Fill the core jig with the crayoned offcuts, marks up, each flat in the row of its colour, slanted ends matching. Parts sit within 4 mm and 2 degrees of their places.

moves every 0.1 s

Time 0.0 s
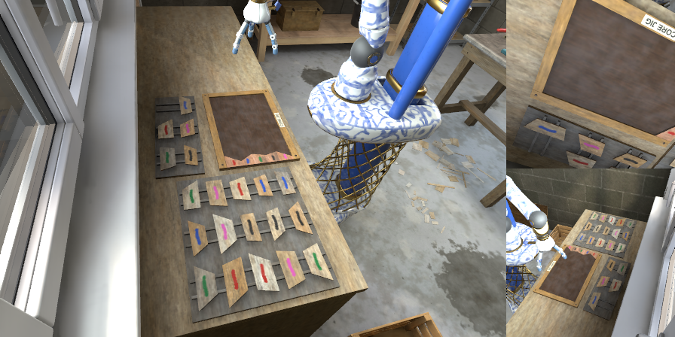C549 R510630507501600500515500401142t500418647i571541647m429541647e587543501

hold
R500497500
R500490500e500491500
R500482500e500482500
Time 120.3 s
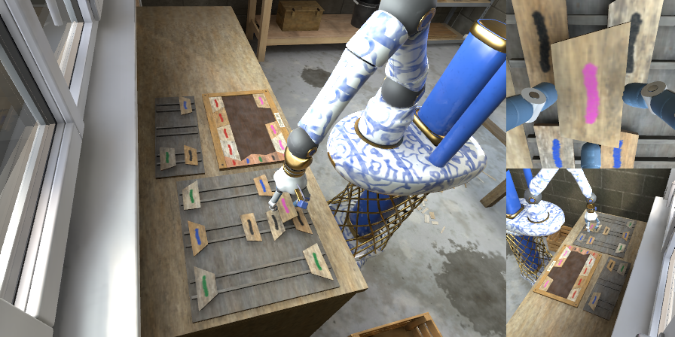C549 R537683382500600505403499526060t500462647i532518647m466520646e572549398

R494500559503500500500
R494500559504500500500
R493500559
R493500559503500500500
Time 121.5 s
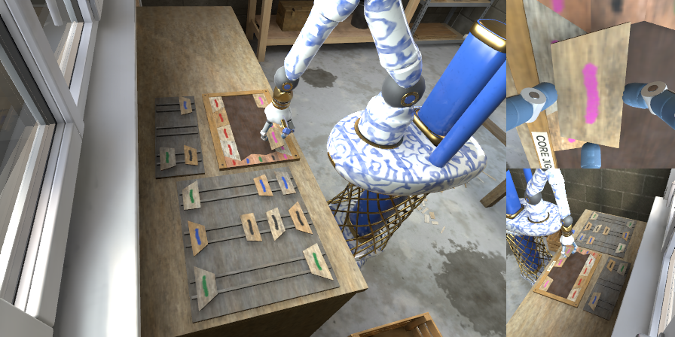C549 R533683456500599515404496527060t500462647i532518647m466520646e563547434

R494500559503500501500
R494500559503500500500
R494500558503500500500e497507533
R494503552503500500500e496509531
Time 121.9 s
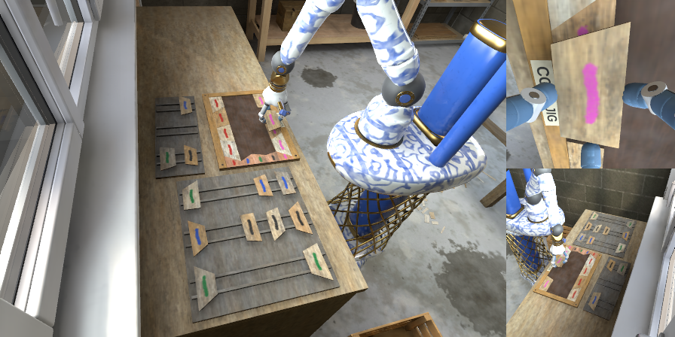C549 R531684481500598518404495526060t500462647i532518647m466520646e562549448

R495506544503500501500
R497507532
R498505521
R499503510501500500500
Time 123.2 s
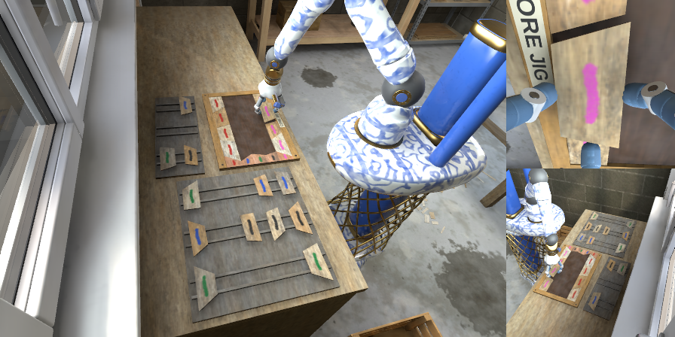C549 R528688495500598520404494526060t500462647i532518647m466520646e558555457

R498504500
R499503500
R500502500
hold
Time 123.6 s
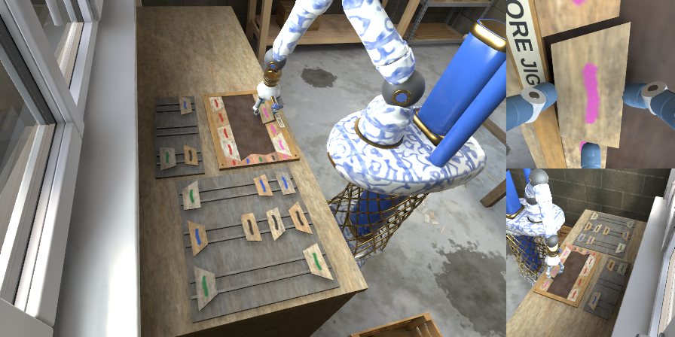C549 R527690495500598520404494527060t500462647i532518647m466520646e557556458

hold
hold
Rt500493500i506503500m498501500
Rt500490500i509505500
Rt500490499i509506499
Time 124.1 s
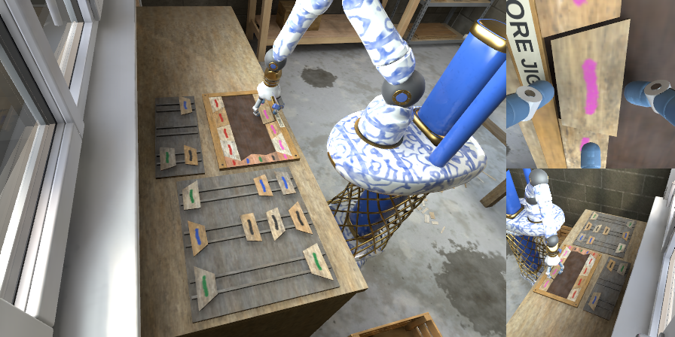C549 R527690495500598520404494527068t500456647i536520647m465520646e557556458

Rt500499500i502501500
Rt500505500i497499500
Rt500506500i496498500
hold
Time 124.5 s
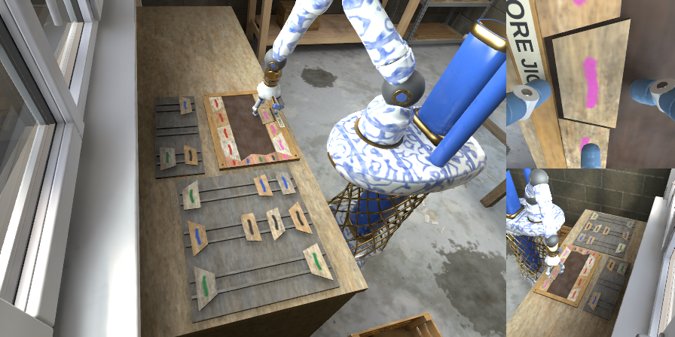C549 R527690495500598520404494527069t500457647i537522647m465521646e557556458

hold
Rt500501500
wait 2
R501501499504500498500
R502502499508500495500
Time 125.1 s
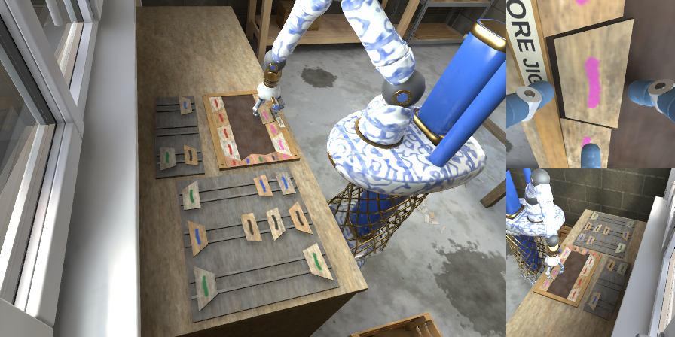C549 R528690495502597523404495527067t500459647i536521647m465521646e556557456

R504502499
R507501502
R509501503i500498500
R506501502
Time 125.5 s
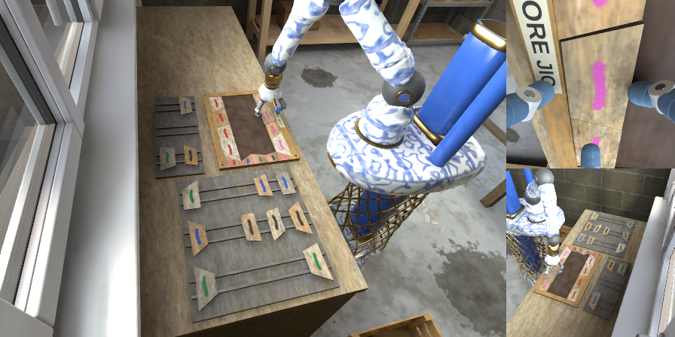C549 R530690496504596527404497527066t500459647i535522647m465521646e554558451

Ri501496500
hold
R499500499i502495500
R497500499
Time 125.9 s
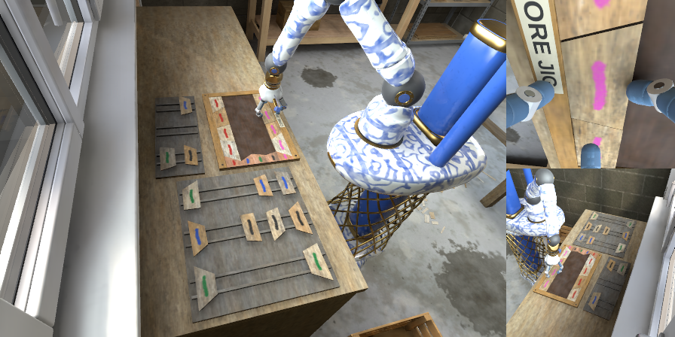C549 R530690496504596527404497527066t500459647i536519647m465521646e554558451

R497500499
Ri501500500
Ri500503500
Ri499506500
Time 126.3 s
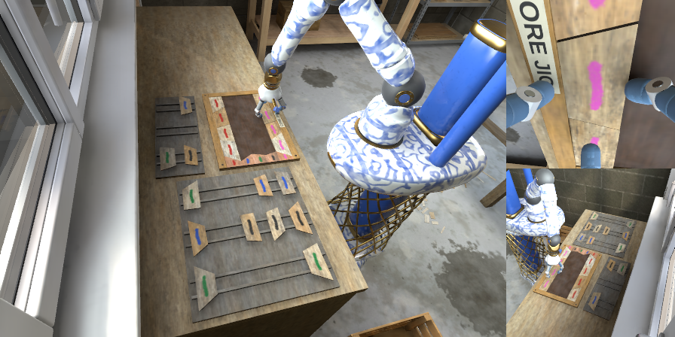C549 R530690495504596527404497526066t500459647i536519646m465521646e554558451

Ri499509500
Ri499508501
R500499500i500501500
R500495500i501495500
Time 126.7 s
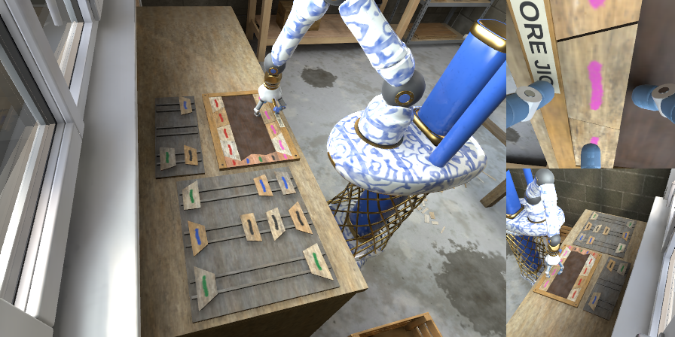C549 R530690495504596527404497526068t500459647i535525647m465521646e554558451

R500490499i501493500
R501486493i501496500
R502484485499500500500i500499500
R505487473498501500500
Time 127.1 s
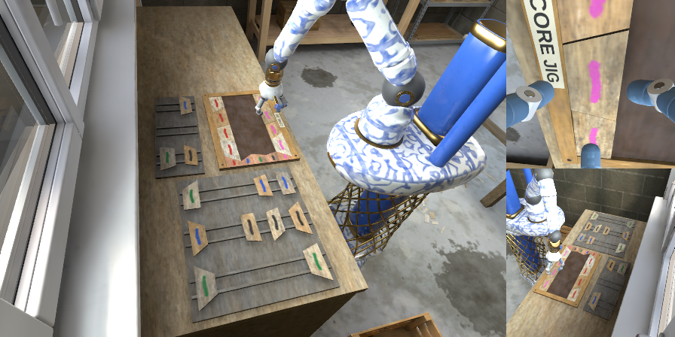C549 R530684491504596526404497526066t500459647i536520647m465521646e557554449

R506492462496501500500
R508497451495500500500
R509499444494500501500
R510500440494500501500
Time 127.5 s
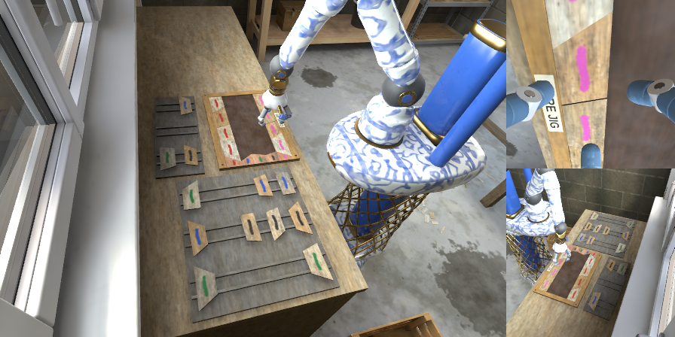C549 R532683470503598520404497527066t500459647i536520647m465521646e561549440

R510500440494500500500
R509500440494500500500
R509500440494500500500
R510500439493500500500
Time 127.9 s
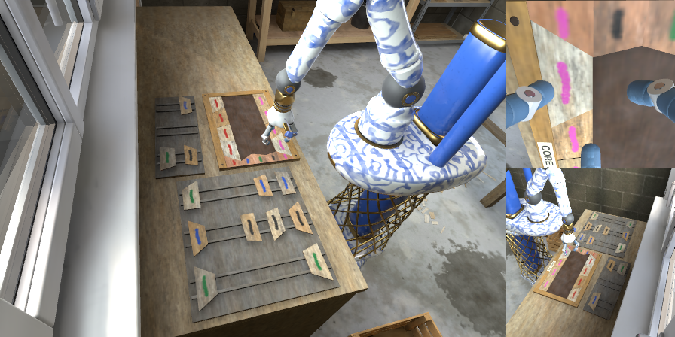C549 R535683445502599512404498527066t500459647i536520647m465521646e564546430

R510500439493501500500
R509502440493501501500
R509505441494500501500
R509508447494500500500
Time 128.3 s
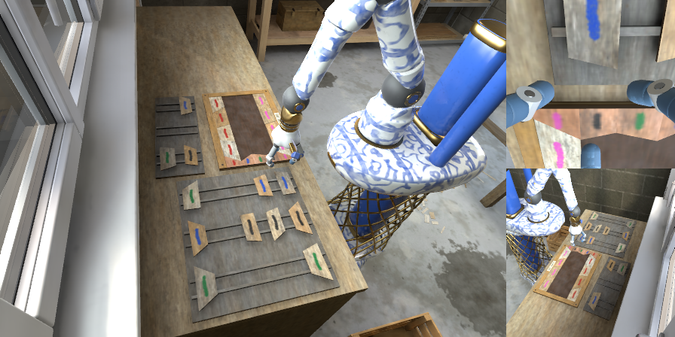C549 R538684420500600505404499528066t500459647i536520647m465521646e567545421

R507509454495500500500
R505507467496500500500
R503505478497500500500
R501503489
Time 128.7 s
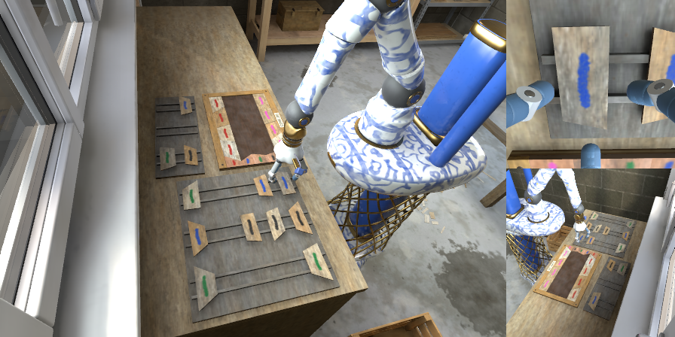C549 R540687408500600500404500528066t500459647i536520647m465521646e565547415

R500501496
hold
hold
hold
R500500500t500506500i497498500
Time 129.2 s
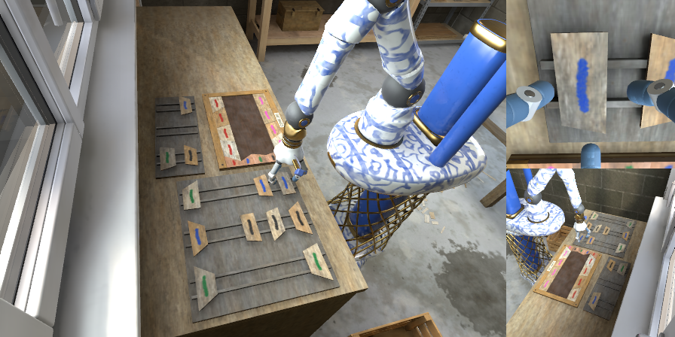C549 R540687407500600500404500528066t500459647i536520647m465521646e565547415

hold
Rt500504500
hold
Ri499500500
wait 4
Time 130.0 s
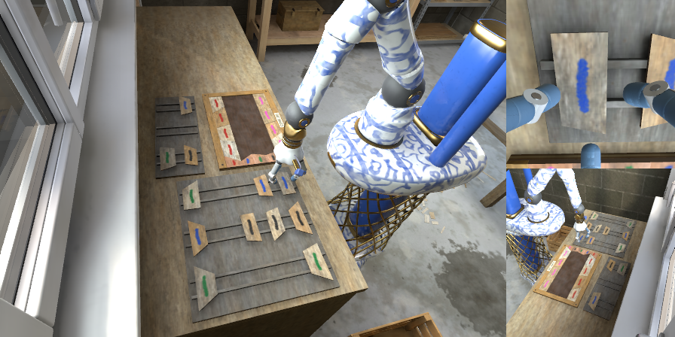C549 R540687407500600500404500528061t500464647i533519647m465521646e565547415

R502502501
R505505502
R506506502500499500500
R505505502
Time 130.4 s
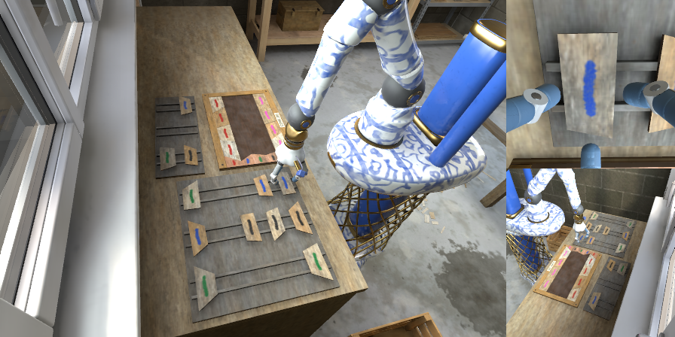C549 R541689408500600500404500528061t500464647i533519647m465521646e564548415

R502506501
R501507501
R500507500
R500505500
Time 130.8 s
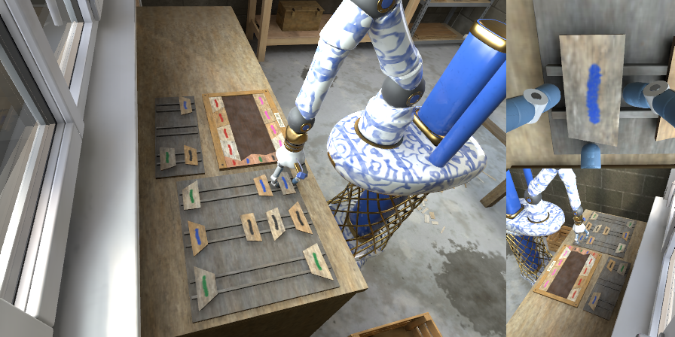C549 R542692408500600500404500527061t500464647i533519647m465521646e562550415

hold
hold
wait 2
R500499500
hold
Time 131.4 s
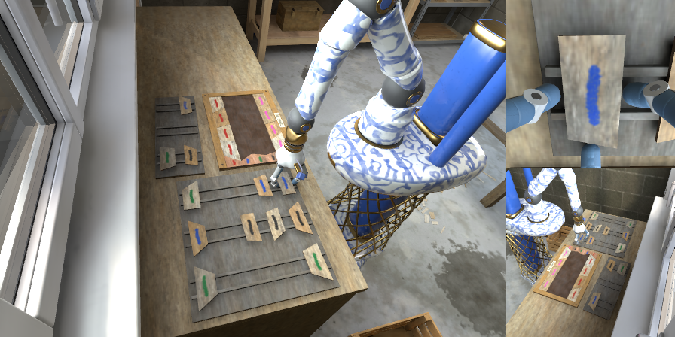C549 R542692408500600500404500527061t500464647i533519647m465521646e562551414

hold
hold
Rt500504500i497498500
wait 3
Ri498499500
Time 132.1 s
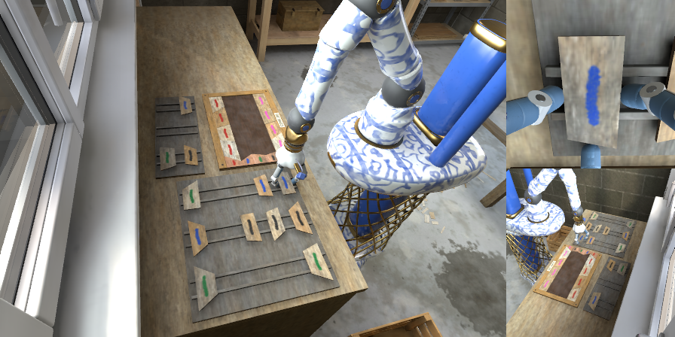C549 R542692408500600500404500527056t500467647i530518647m465521646e562550414

Rt500501500i497498500
Rt500502499i496498499
hold
Rt500503499i497498499
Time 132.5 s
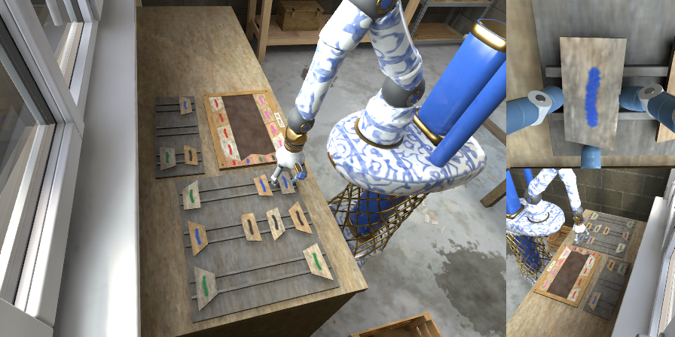C549 R542692408500600500404500527055t500468646i528518647m465521646e562550414

Ri498497499
Ri500496499
Rt500503500
R500499500
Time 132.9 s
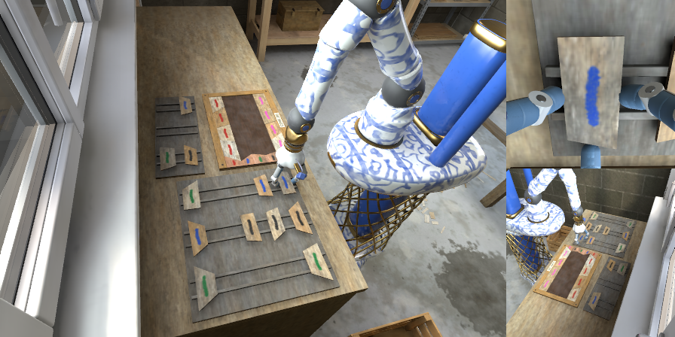C549 R542692408500600500404500527055t500468647i530517646m465521646e562550414

R500496501
R500493501
R500488500
R500486500
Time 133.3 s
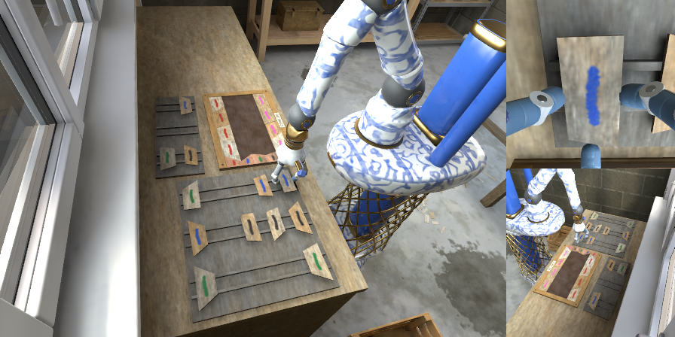C549 R542688408500600500404500527055t500469647i530517646m465521646e564548415

R500490500
R500496500500500499500
hold
hold
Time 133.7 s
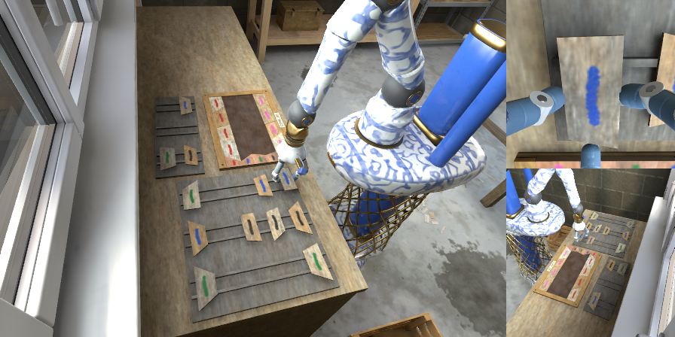C549 R542687408501600500404501527055t500469647i530517646m465521646e566547416

R497496505499504500500
R494492510499509500500
R490490518499517500500
R487491524499523500500
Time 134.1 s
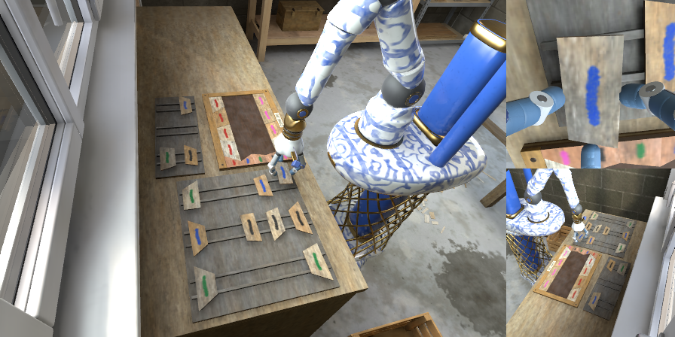C549 R539684413501600498410501544055t500469647i530517646m465521646e567545420

R483495532498530499500
R480498536498534499500
R479500538498536498500
R479500538498536498500
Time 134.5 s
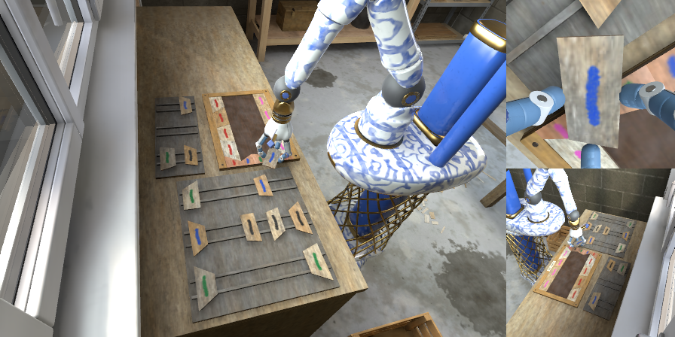C549 R532683428501600494441505581055t500469647i530517646m465521646e565546428

R479500539498536498500
R479500539499536498500
R479500538499536497500
R479500538498536497500e489509516
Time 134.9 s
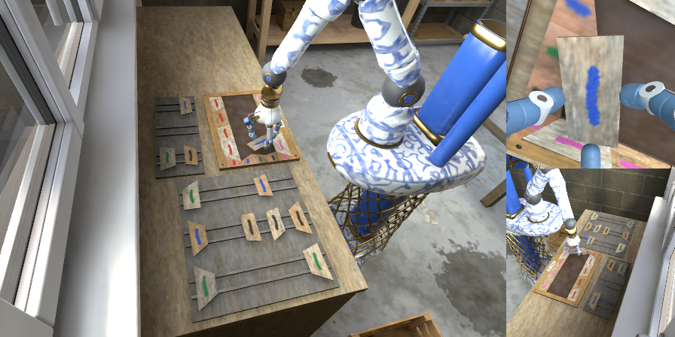C549 R523683444502600491489509599055t500469647i530517646m465521646e561549435

R479500538498536497500e488511516
R479500539499536497500
R479500538499536496500
R479500538498536496500
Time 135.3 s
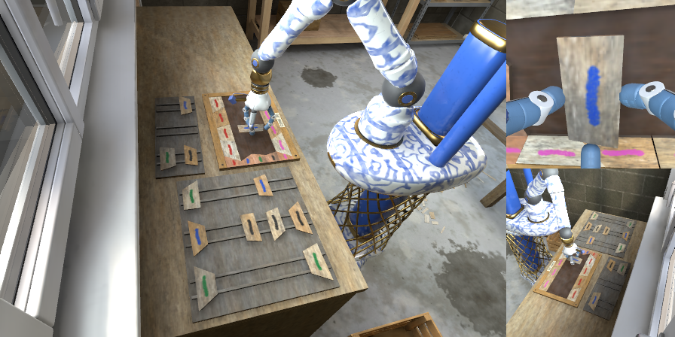C549 R515683460502599488541511591055t500469647i530517646m465521646e555554441

R479500538498536496500
R480500538499536496500
R480500537499535495500
R479500537499535495500
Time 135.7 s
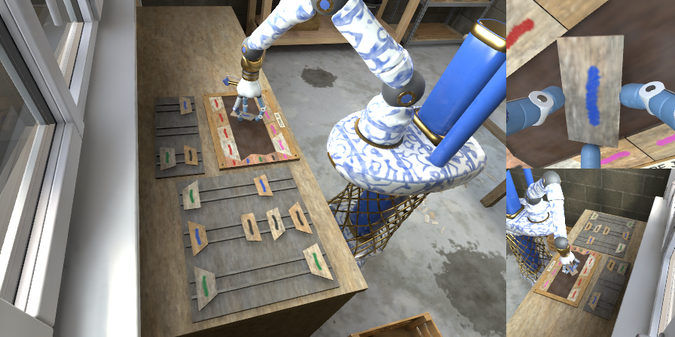C549 R507683476502599484581508558055t500469647i530517646m465521646e549562445

R479500538498536495500
R479500538499536494500
R479501538499536494500
R479503537499535494500
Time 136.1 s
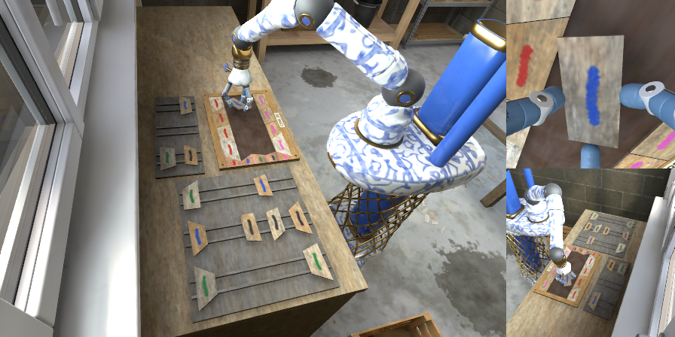C549 R499683492502598481599500510055t500469647i530517646m465521646e543574452

R482505533499531495500
R485508528499527495500
R489508521499520496500
R492506514499513498500
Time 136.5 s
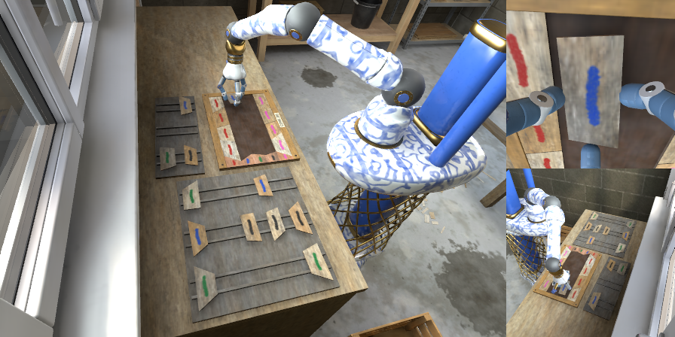C549 R494686503502598478597493476055t500469647i530517646m465521646e539587460

R496502507500506500500
hold
R500500500
R500500500500500500500
hold
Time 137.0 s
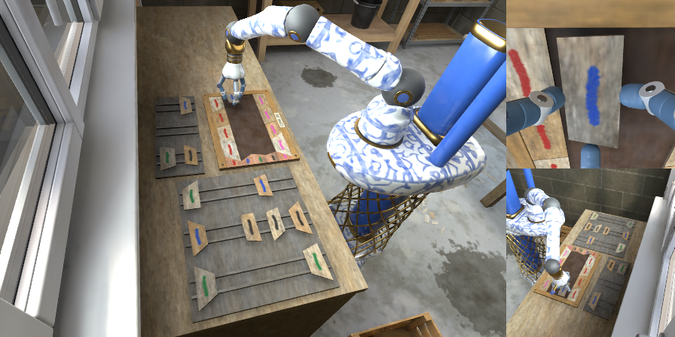C549 R493687504501598478596493473055t500469647i530517646m465521646e539588462

hold
R497503498
R494506495501501501500
R494508495
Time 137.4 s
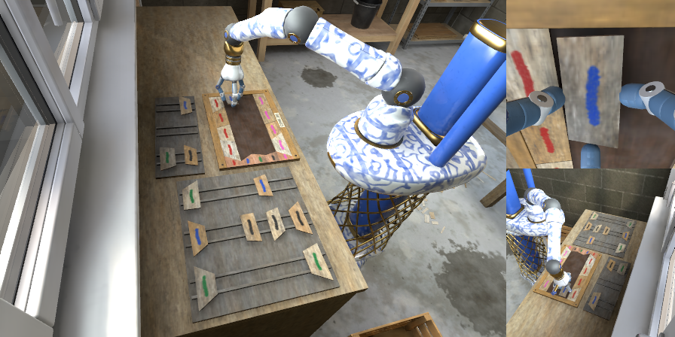C549 R492688503500598479596494472055t500469647i530517646m465521646e539589462

R497507497
R499505500
R499504500
R500502500
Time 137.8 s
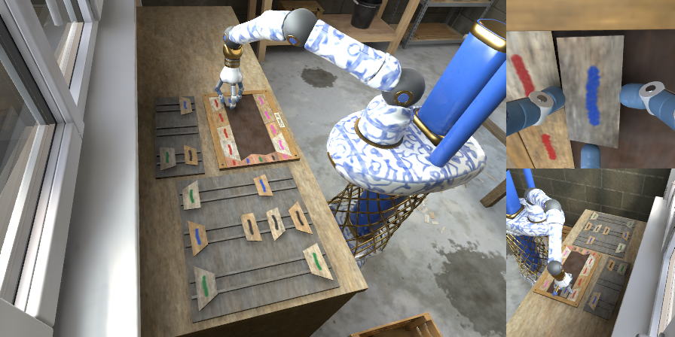C549 R491691503500598479596494472055t500469647i530517646m465521646e538591462

hold
hold
hold
Rt500495500i502501500m498501500
Rt500492500i504502500
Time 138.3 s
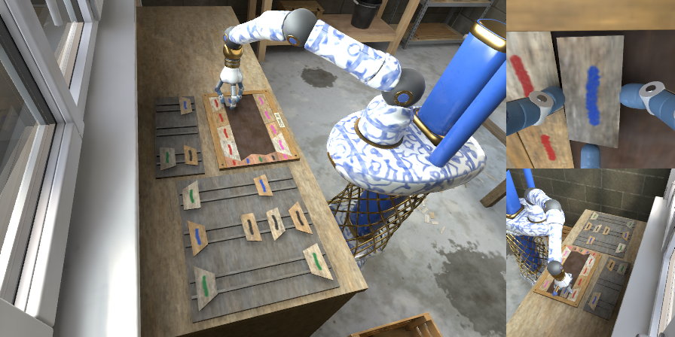C549 R491691503500598479596494472057t500467647i531517646m464521646e538591462

Rt500490499i505503500
Rt500497500i502501500
Rt500502500i499500500
Rt500505500i498500500
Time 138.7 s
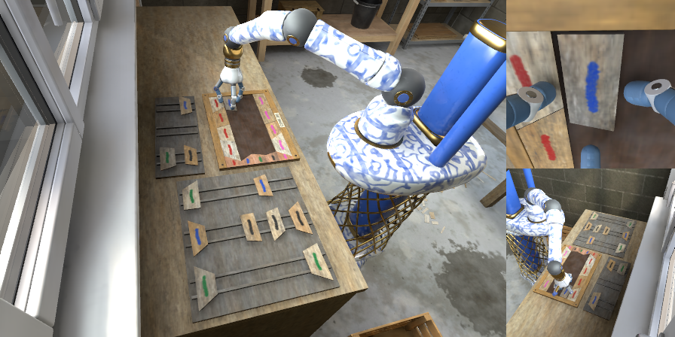C549 R491691503500598479596494472064t500461647i534519646m463521646e538591462

hold
hold
hold
R500501499506500503500
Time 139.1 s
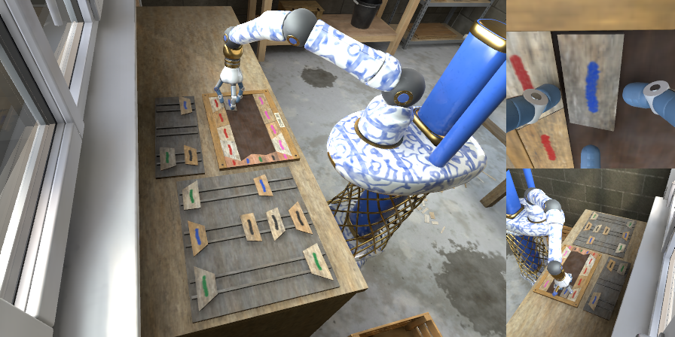C549 R491691503500598480596494472062t500464647i533519646m463521646e538591462

R500503497513500506500
R500503496516500507500
R499502498515501507500
R495501501510501505500
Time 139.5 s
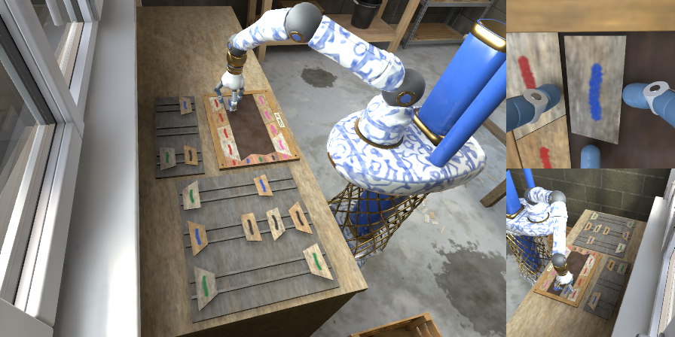C549 R491692503491600501595509471061t500464647i532519646m463521646e538583451

R493501502
R493501503
R496501503
R498501503m500500501
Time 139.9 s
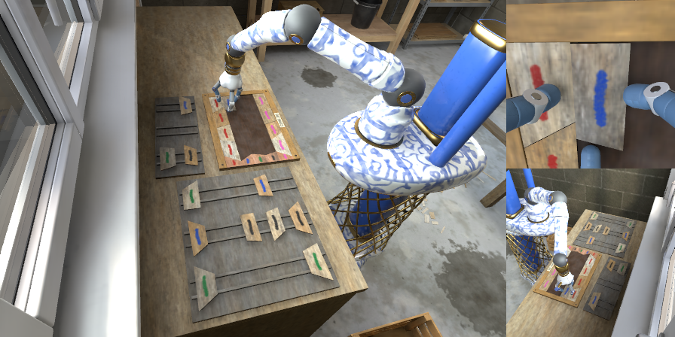C549 R488692504491600502595510471062t500464647i532520646m463522646e537584450

R500501504i501498501
Ri502497501m500499502
R500501502i502497501m502499501
R499501499m504498501
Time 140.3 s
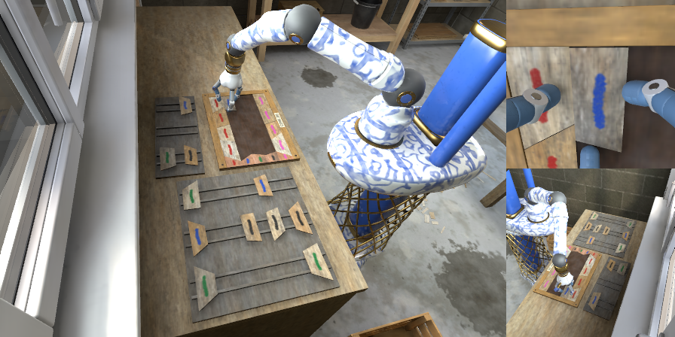C549 R488692504491600502595510471063t500464647i534517647m461522647e537584451

R499502498i500499500m506498500
R501501498i498500499m507498499
R503501499i496502498m507498498
Ri494503497m504499497
